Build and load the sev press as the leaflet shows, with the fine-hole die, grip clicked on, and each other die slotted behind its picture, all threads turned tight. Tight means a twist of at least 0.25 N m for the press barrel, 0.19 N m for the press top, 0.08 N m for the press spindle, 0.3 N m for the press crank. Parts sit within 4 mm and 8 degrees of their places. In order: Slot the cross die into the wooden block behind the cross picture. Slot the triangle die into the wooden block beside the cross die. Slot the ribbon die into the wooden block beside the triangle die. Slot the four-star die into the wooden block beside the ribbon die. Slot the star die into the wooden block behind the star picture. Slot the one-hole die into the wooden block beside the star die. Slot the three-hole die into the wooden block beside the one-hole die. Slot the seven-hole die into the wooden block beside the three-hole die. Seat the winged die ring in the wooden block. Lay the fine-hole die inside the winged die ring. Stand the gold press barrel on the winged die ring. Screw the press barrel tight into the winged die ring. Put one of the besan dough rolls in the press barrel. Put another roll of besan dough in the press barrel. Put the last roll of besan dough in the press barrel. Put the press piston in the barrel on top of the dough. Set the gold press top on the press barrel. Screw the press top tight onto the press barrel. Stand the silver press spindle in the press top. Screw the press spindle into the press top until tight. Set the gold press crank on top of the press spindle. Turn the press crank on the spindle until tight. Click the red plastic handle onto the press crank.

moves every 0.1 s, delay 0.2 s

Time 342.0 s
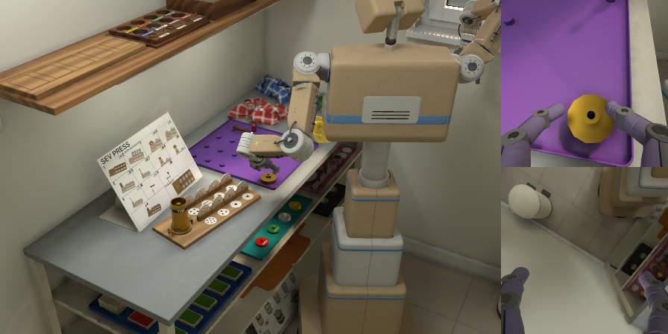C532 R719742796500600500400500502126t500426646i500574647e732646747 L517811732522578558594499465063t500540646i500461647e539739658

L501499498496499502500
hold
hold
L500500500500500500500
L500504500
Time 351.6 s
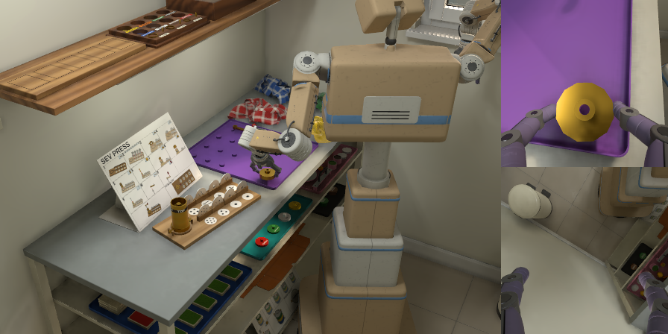C532 R719742796500600500400500502126t500426646i500574647e732646747 L517812731520585549593500463060t500539646i500462646e537739658

hold
hold
L495496495497496504500
L490492490494492507500
L486488486491489510500
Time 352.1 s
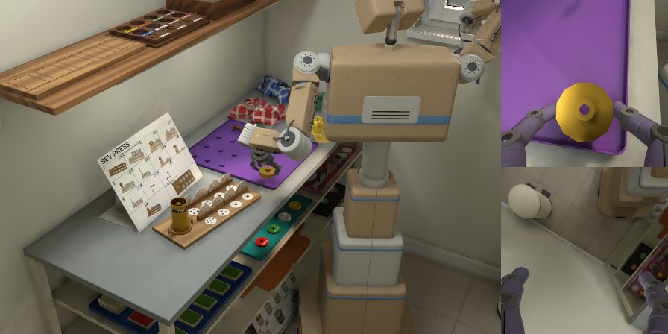C532 R719742796500600500400500502126t500426646i500574647e732646747 L517811731519585549593500464060t500539646i500462646e537738658

L481485485490487511500
L476482484491485512500
L471480483492483513500
L468478482492482513500
L465477481493482513500
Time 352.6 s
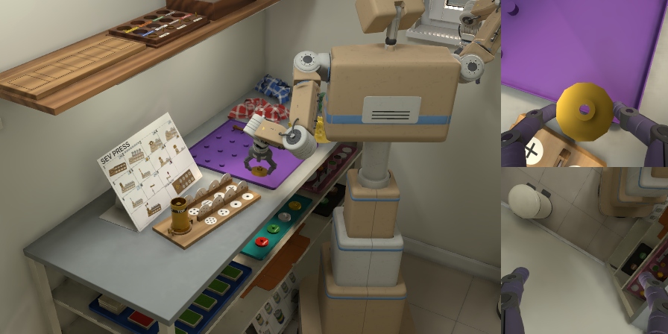C532 R719742796500600500400500502126t500426646i500574647e732646747 L506804723491593536598515485060t500539646i500462646e541733654

L462477481495483513500
L460478482496483513500e488495499
L459480483497483512500e486497501
L458481484499482512500e486497502
L457482483500483512500e491501504
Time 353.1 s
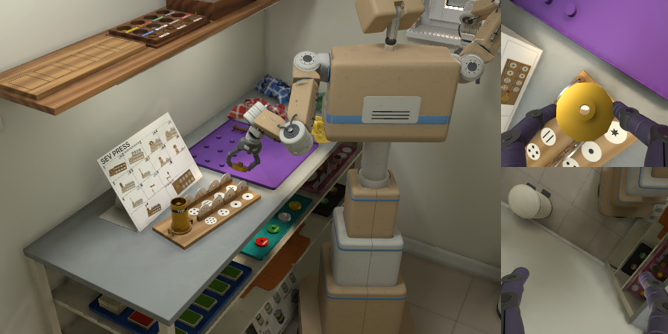C532 R719742796500600500400500502126t500426646i500574647e732646747 L483792712458589516590539517060t500539646i500463646e535729652

L457484483501483512500e498515509
L456486483502483511500e503525514
L456489483504483511500e509533521
L456491482505482511500e512533522
L456493480506481511500e512527520
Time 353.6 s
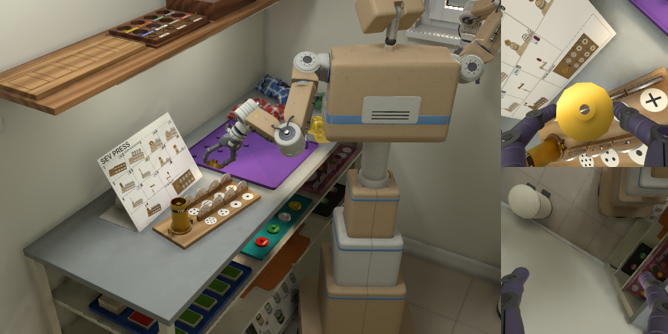C532 R719742796500600500400500502126t500426646i500574647e732646747 L458784703438579502571555545060t500539646i500463646e533737658

L458495478507481510500e508519515
L459497475509481510500e504512510
L461498471511480510500e499507507
L463499467513478510500e495505507
L472501462516476508500e495507509
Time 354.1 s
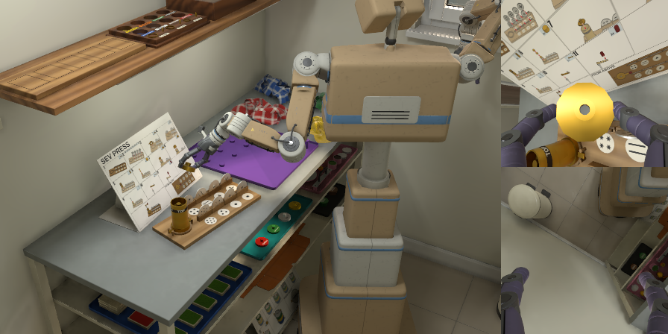C532 R719742796500600500400500502126t500426646i500574647e732646747 L437782692428569490543555571060t500539646i500463646e535746665

L482501457518474506500
L494498454519475502500
L505495453520475499500
L514493455520475496500e486508517
L518493460518477493500
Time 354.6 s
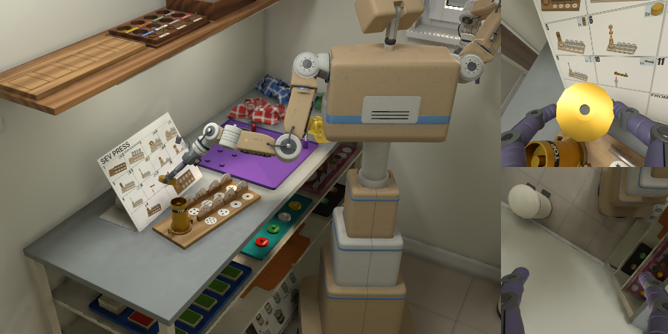C532 R718742796500600500400500502126t500426646i500574647e732646747 L427782668431569478496527596060t500539646i500463646e531751673

L518493465517478490500
L517495472515479488500e453495530
L513498481513482488500e456493531
L509503489510486489500e469491521
L505506495506490491500e486495507
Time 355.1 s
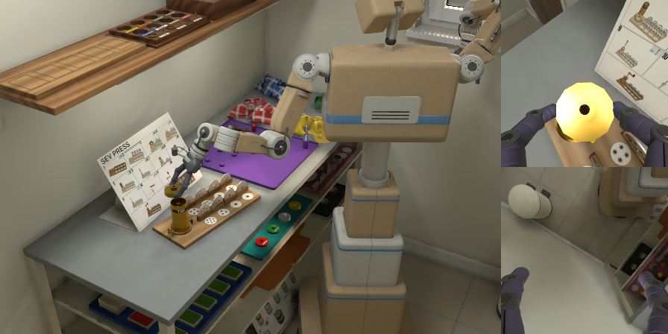C532 R718742795500600500400500502126t500426646i500574647e732646747 L436781651451584478463503593060t500539646i500462646e513750686

L503509498503494494500
L502506499501497497500
hold
hold
hold
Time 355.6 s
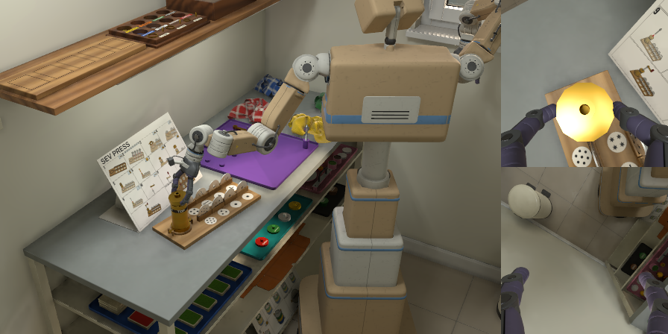C532 R718742796500600500400500502126t500426646i500574647e732646747 L438785649463591480451500587060t500539646i500462646e510749687

hold
hold
L502498500
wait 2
L501498499
hold
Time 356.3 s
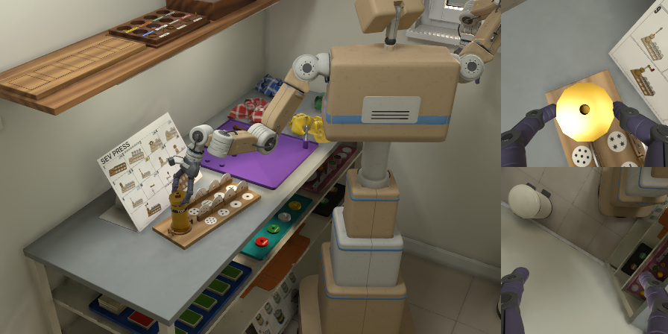C532 R718742796500600500400500502126t500426646i500574647e732646747 L438785650463591479451500587060t500539646i500462646e510749687

hold
L500499499
L499500499
L499501498
L500501498
hold
L501499499501500500500
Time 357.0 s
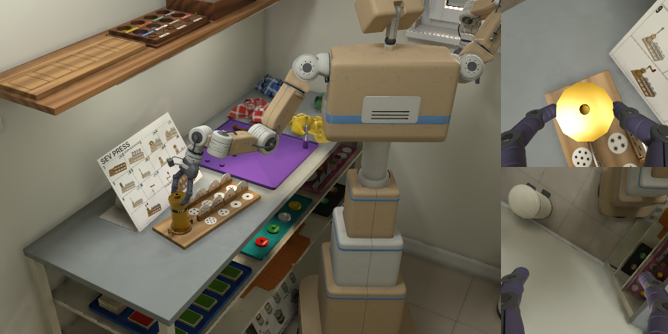C532 R718742796500600500400500502126t500426646i500574647e732646747 L437786649463591479451500587060t500539646i500462646e511749685

hold
hold
L500499500
L500500500
L501500500
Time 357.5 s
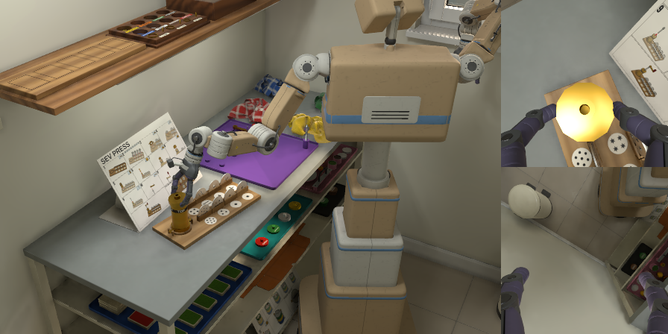C532 R718742796500600500400500502126t500426646i500574647e732646747 L437786649463591480451499587060t500539646i500462646e511748685

L501500500
L502500500
L502500500500500501500
L502499500499500502500
L502499500499500502500
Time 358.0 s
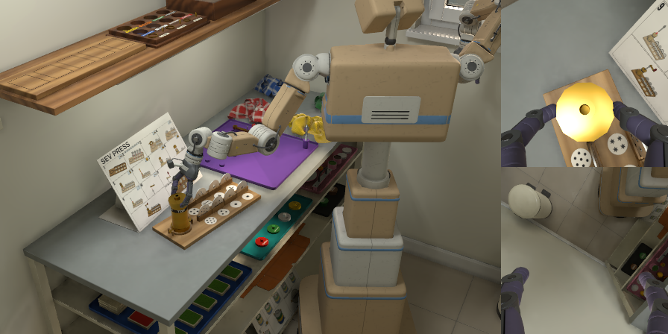C532 R718742796500600500400500502126t500426646i500574647e732646747 L437787649463591480451499587060t500539646i500462646e512749685

L502499500498500503500
L502501500497500504500
L502501499497500505500
L502500499498500506500
L502500499498500504500
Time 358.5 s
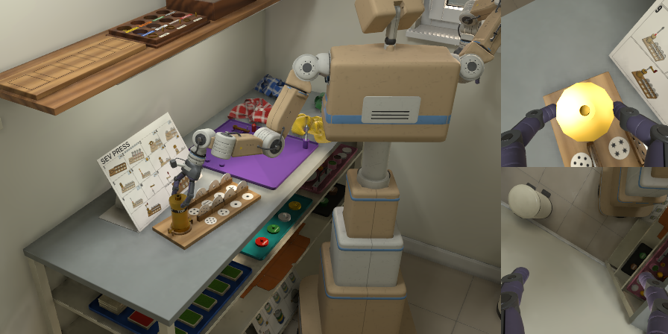C532 R718742796500600500400500502126t500426646i500574647e732646747 L438788650457587476451500587060t500539646i500463646e518752684

L501501499499500502500
L501500499500500501500
L501500499
hold
hold
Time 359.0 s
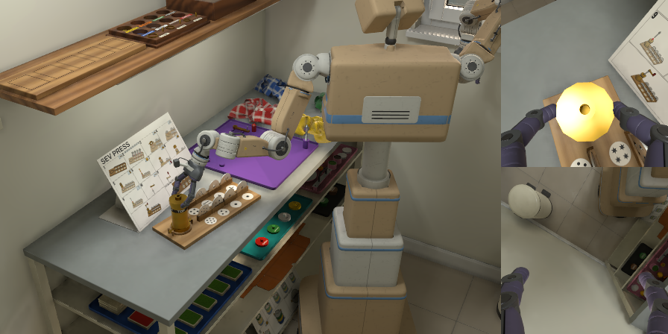C532 R719742796500600500400500502126t500426646i500574647e732646747 L438788650454585475451500587063t500541646i500461646e521754683

Lt500485497i500521496
Lt500499500i500501500
Lt500502500i500498500
Lt500504500i500496500
Lt500506500i500493500
L500500499t500506500
Lt500502500i500496500
Li500499500
L500498499501500498500
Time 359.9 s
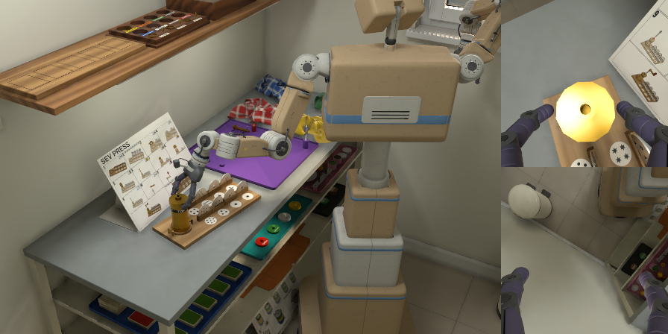C532 R718742796500600500400500502126t500426646i500574647e732646747 L438788650454585475451500587076t500547646i500455646e521754683

L500498498504500492500
L499499497508500486500
L497499498510500482500
L497498499511501480500
L497497499512501479500
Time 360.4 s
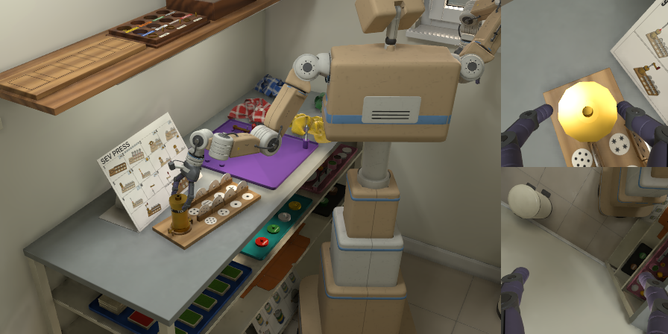C532 R718742796500600500400500502126t500426646i500574647e732646747 L438789649470594484451500587075t500546646i500455646e509746684

L498497499510500481500
L500498499507500485500e481467491
L501499499505492490500
L501499500502477496500
L501498499500463499500
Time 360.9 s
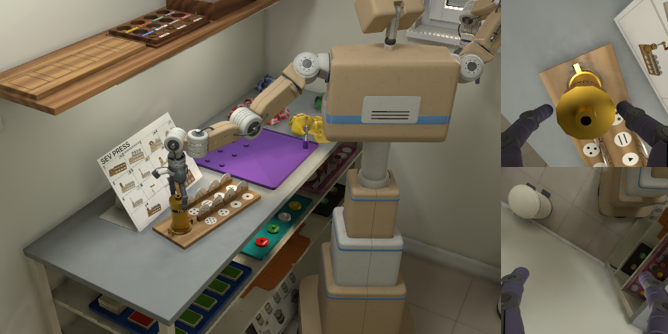C532 R718742795500600500400500502126t500426646i500574647e732646747 L437789649500600500448500586075t500546646i500455646e496727678

L501499499499453500500
L501499499499448500500e502515513
L501499500500447500500
L501499500500447500500e496504511
L501499500499447500500e491495509
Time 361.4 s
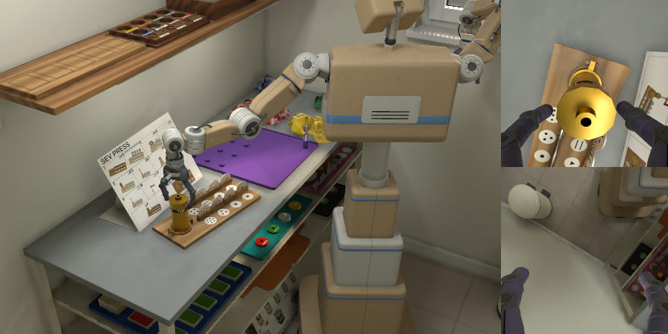C532 R718742796500600500400500502126t500426646i500574647e732646747 L437789649500600501402500518075t500546646i500455646e496732682

L501499500499447500500
L500498499499448499500e486482506
L501498499499452499500
L501498499499460499500
L502498499500473499500
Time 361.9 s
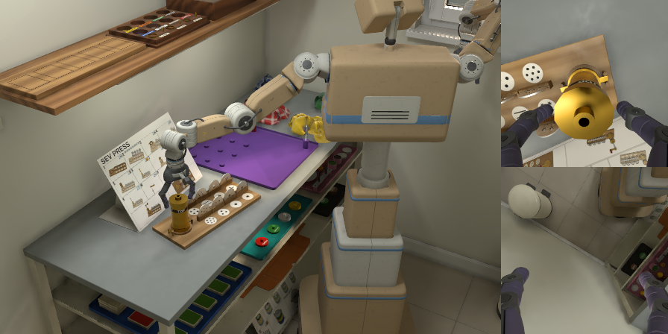C532 R718742796500600500400500502126t500426646i500574647e732646747 L437789649499600500434500425075t500546646i500455646e490726686

L501498500500488499500
hold
L501498499
hold
Lt500495500i500505500
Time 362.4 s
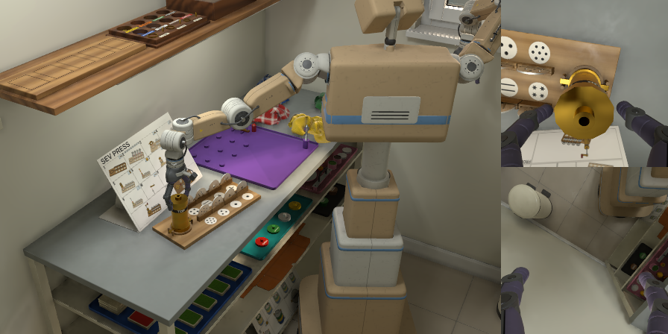C532 R718742796500600500400500502126t500426646i500574647e732646747 L437788649500600500449500414075t500546646i500455646e489724686

hold
Lt500495500i500505500
Lt500495500i500505500
Lt500495500i500505500
Lt500499500i500502500
Lt500491499i500515498
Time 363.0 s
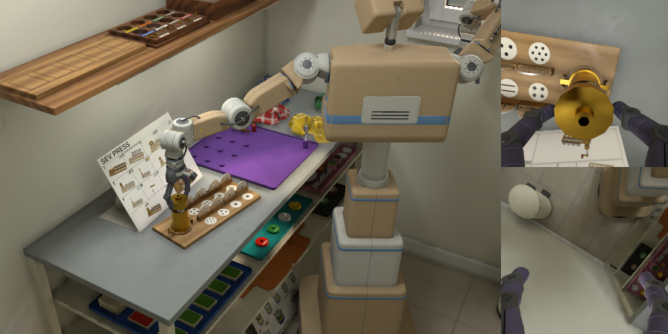C532 R718742796500600500400500502126t500426646i500574647e732646747 L437788649500600500448500414062t500539646i500461646e489724686

Lt500481496i500529493
Lt500474494i500538489
Lt500475494
Lt500474494i500538489
L501497500
L501497500500509500500
L501497500500525500500
L501497500500540501500
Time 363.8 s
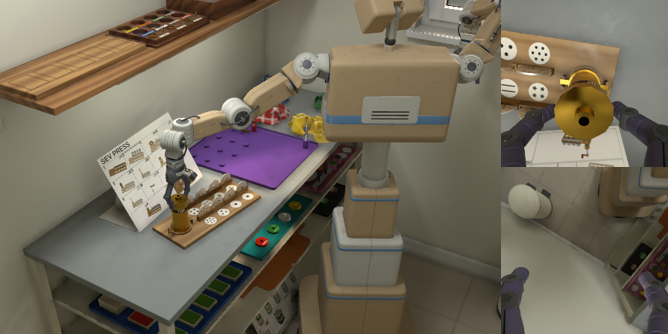C532 R718742796500600500400500502126t500426646i500574647e732646747 L437788649500600500440500420060t500538646i500462646e489724686

L501497500500550501500
L502497500500555500500
L502497500500558500500
L502497500501557501500
L502497500501556501500
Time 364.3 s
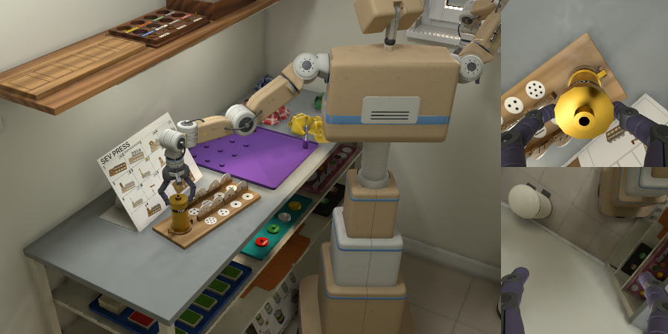C532 R718742795500600500400500502126t500426646i500574647e732646747 L437788649501600500400501494060t500538646i500462646e493730685

L502497499500558500500
L502498499500557500500
L502498499501556501500
L502497499501557501500
L502497499500557500500
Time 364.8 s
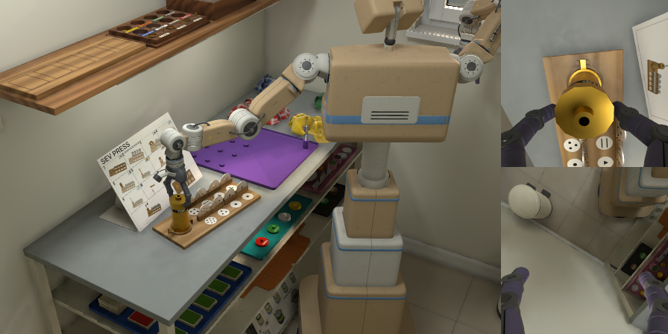C532 R718742796500600500400500502126t500426646i500574647e732646747 L437789649500600500454500589060t500538646i500462646e496733684

L502498499500558500500e500493492
L502498499501557500500
L502497499501556501500
L502498499501558501500
L501498499501556500500
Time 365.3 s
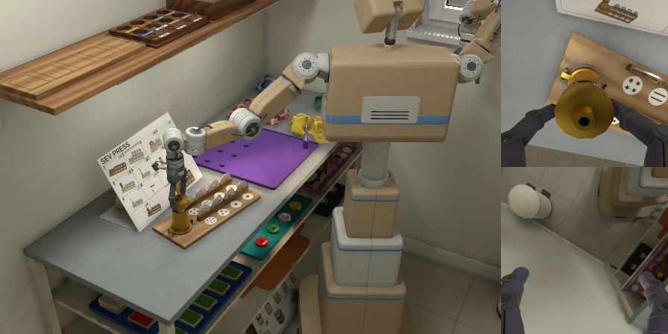C532 R718742796500600500400500502126t500426646i500574647e732646747 L437789649500600500557500582060t500538646i500462646e496730680

L501498499500556500500e498491494
L502498499500557500500e499497498
L502497499501556500500e500498499
L501497499501556500500e499498500
L501498499500558500500e499498500
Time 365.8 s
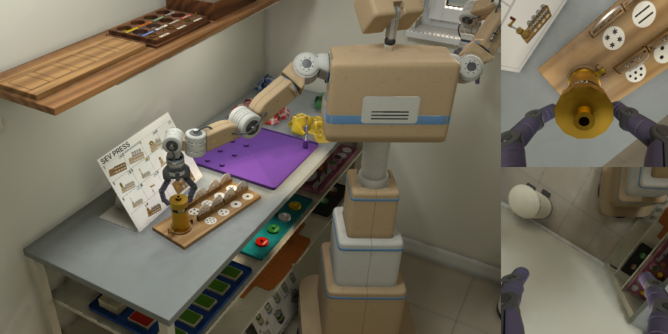C532 R718742796500600500400500502126t500426646i500574647e732646747 L437789649500600500600500503060t500538646i500462646e496727678

L501498499500557500500e499497499
L501497499500557500500e499498499
L501497499500558500500e499499500
L501497499500557500500e500499500
L501497499500558501500e500498499
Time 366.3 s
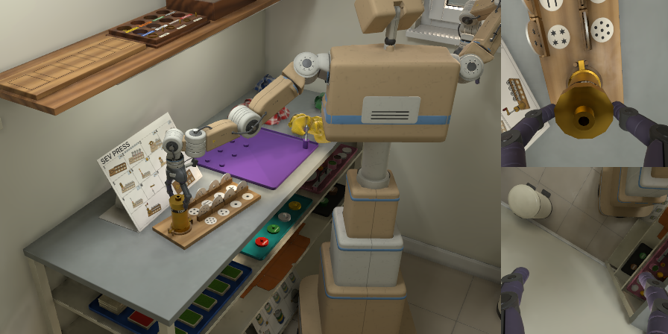C532 R718742796500600500400500502126t500426646i500574647e732646747 L437789649500600500542500409060t500538646i500461646e496727678

L501497499500558501500e500499499
L501497499499557500500e499499500
L501497500499557500500e499499500
L501497500500558500500e500499500
L501497500500551500500e500500501
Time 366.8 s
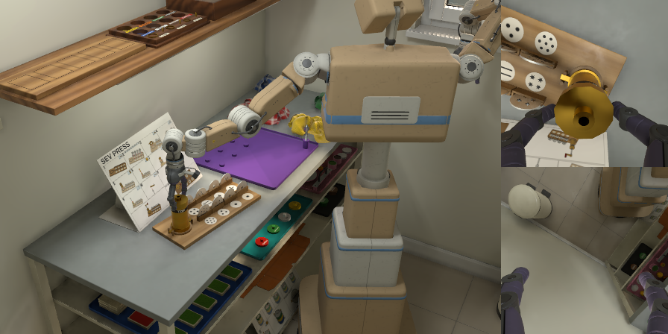C532 R718742796500600500400500502126t500426646i500574647e732646747 L437789649500600500440500420060t500538646i500462646e496727677

L501497500500542501500e500501501
L501497500500529501500
L502497500500513500500
L502497500500503500500
hold
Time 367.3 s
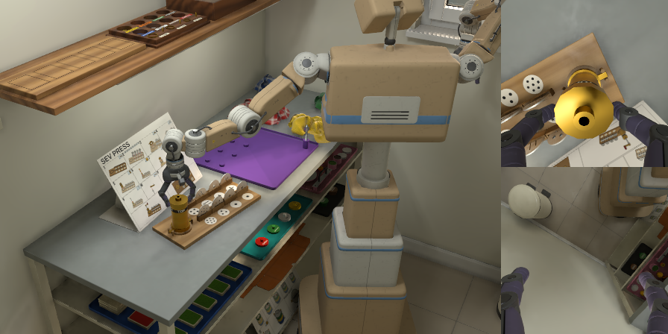C532 R718742795500600500400500502126t500426646i500574647e732646747 L437789649500600500407500463060t500538646i500462646e495726677

hold
Lt500486498i500520497
Lt500499500i500501500
Lt500502500i500498500
Lt500503500i500496500
L501498500t500506500i500493500
Lt500506500i500495500
Lt500503500
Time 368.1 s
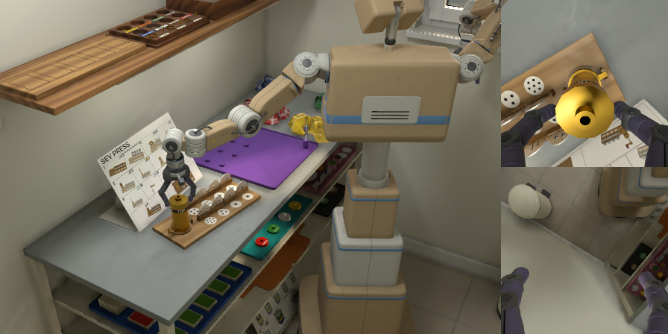C532 R718742796500600500400500502126t500426646i500574647e732646747 L437789649500600500407500463069t500543646i500457647e496726677

hold
L501499499500491500500
L501498499500476500500
L501498500500461500500
L501499500500451500500
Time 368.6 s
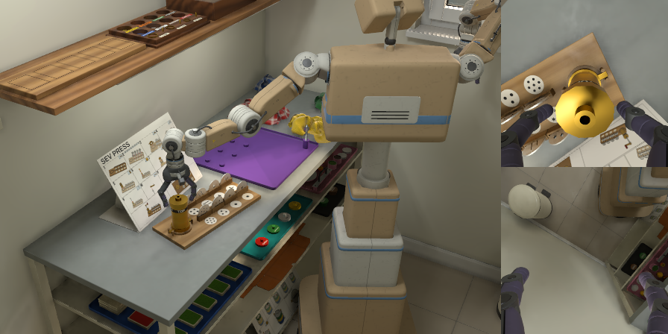C532 R718742796500600500400500502126t500426646i500574647e732646747 L437789649500600500414500448075t500547646i500455647e496727678

L501499499500446500500
L501498499500444500500
L501498500500444500500
L501499500500444500500
L501499500500445499500
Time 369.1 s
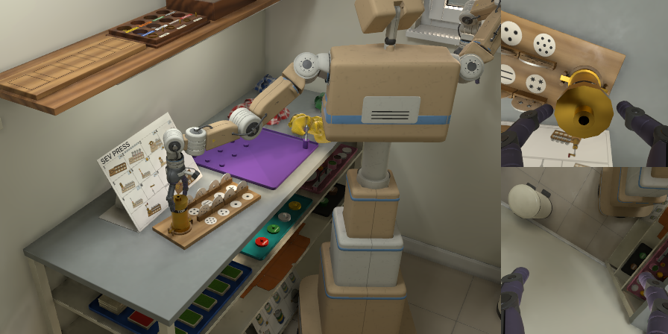C532 R718742796500600500400500502126t500426646i500574647e732646747 L437789649500600500497500400075t500547646i500455647e496732682

L501498499500445499500
L501498499500444500500
L501499500500444500500
L501499500500444500500
L501498499500444499500e491490504
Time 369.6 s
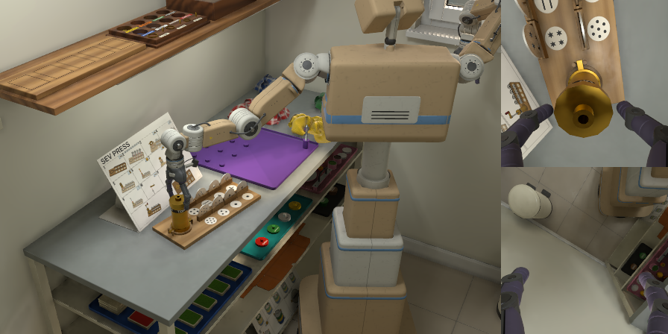C532 R718742796500600500400500502126t500426646i500574647e732646747 L437789649500600501584501446075t500547646i500455647e495732684

L501498499500444499500
L501498499499444499500
L501498499499444500500
L501499499500444500500
L501499500500445500500
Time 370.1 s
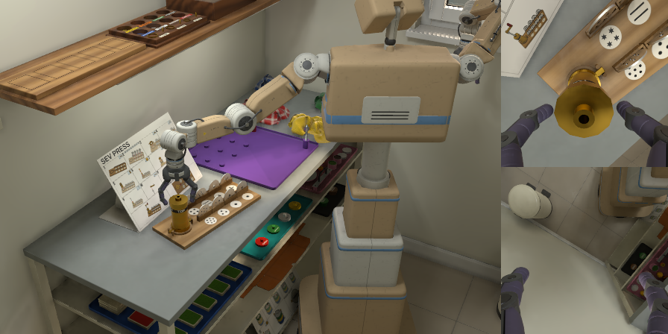C532 R718742796500600500400500502126t500426646i500574647e732646747 L437789649500600500593500537075t500547646i500455647e490726686

L501498500500445499500e496492501
L501498500500444499500e499498500
L501498499500443500500e500500500
L501498499500444500500e500500500
L501499499500445500500e500500500
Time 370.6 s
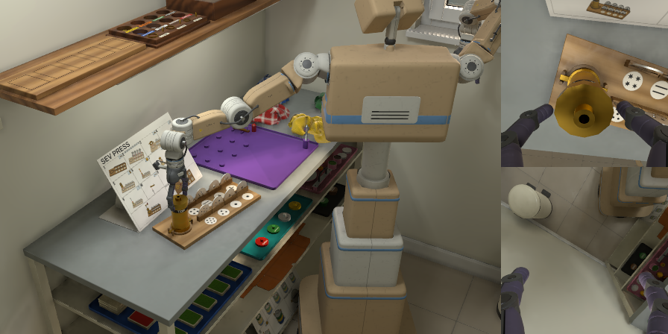C532 R718742796500600500400500502126t500426646i500574647e732646747 L437789649500600500515500599075t500547646i500455647e488723687

L501499499500444500500e500500500
L501499500500444500500e501502500
L501498499500445500500e501502500
L501498499500444500500e500500500
L501498499500443500500e500499500
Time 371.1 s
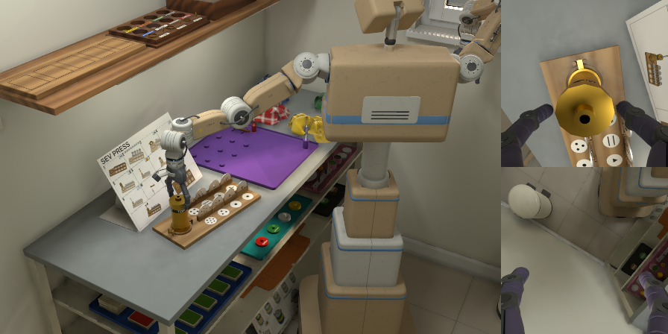C532 R718742796500600500400500502126t500426646i500574647e732646747 L437789649500600500423500564075t500547646i500455647e488723686

L501499500500444500500e500500500
L501499500500445500500e500501500
L501499499500444500500
L501498499500449500500
L501498499500457500500
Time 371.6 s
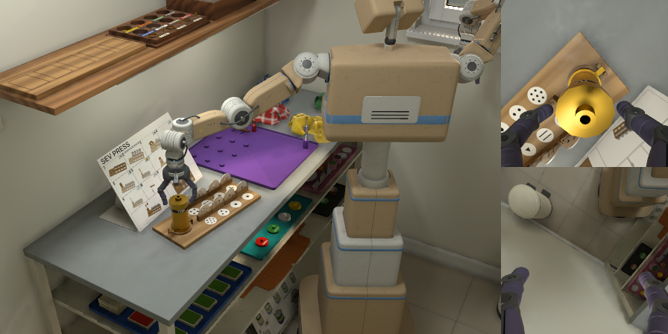C532 R718742796500600500400500502126t500426646i500574647e732646747 L437789649500600500410500456075t500547646i500455647e488722687

L501498500500471500500
L502499500500487499500
hold
L501498499500500500500
hold
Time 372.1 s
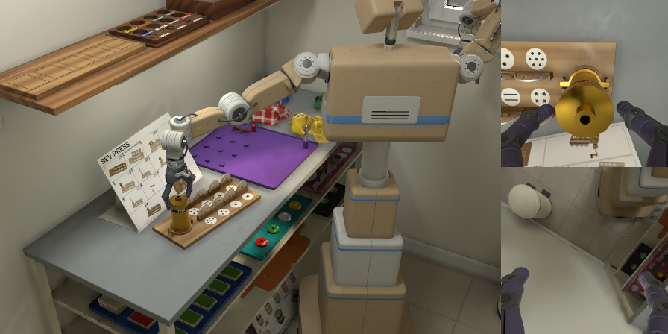C532 R718742796500600500400500502126t500426646i500574647e732646747 L437789649500600500438500421075t500547646i500455647e487719687

hold
Lt500495500i500505500
hold
Lt500495500i500505500
Lt500496500i500505500
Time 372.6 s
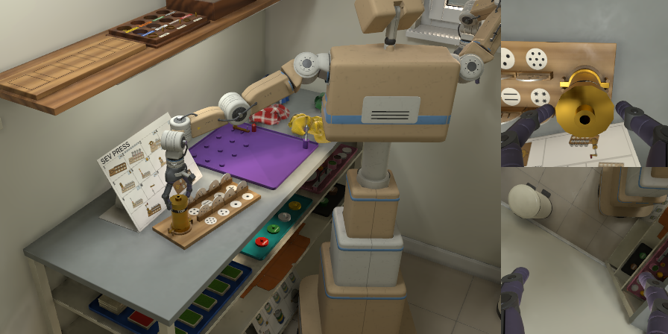C532 R718742796500600500400500502126t500426646i500574647e732646747 L437789649500600500438500421067t500542646i500459647e487719687

Lt500495500i500505500
Lt500501500i500501500
Lt500491499i500513498
Lt500481496i500527494
Lt500474494i500537489
hold
Lt500473493i500538488
hold
L500499499500509500500
L501499499500524500500
L501498499500539501500
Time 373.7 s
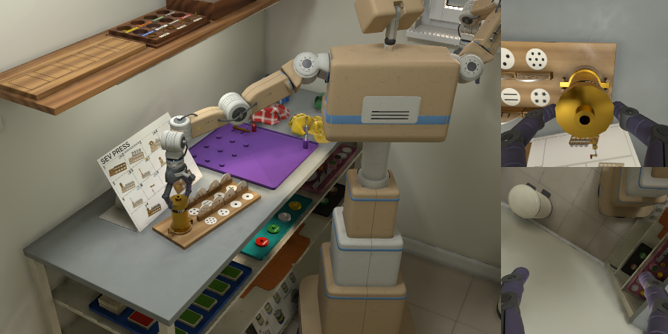C532 R718742796500600500400500502126t500426646i500574647e732646747 L437789649500600500437500422059t500538646i500462646e487719687

L501499499500549501500
L501499499500554500500
L501499499500556500500
L501499499501556501500
L501499499501555501500
